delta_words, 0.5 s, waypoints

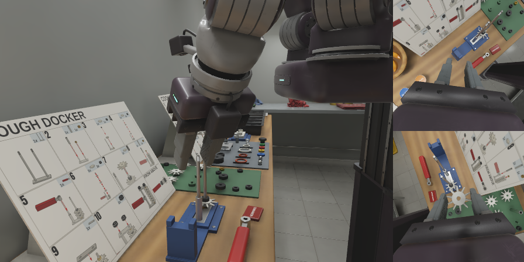R 10 130 685, -24 85 -46, -89 -1 45, 54. L -5 113 378, -23 84 49, 91 0 42, 32. Base. Camera 326, 0 19 98, 100 2 0

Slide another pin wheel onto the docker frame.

R right 5 down 8 near 75 tipnear 1 cw 1 close 12 L right 0 B500500500
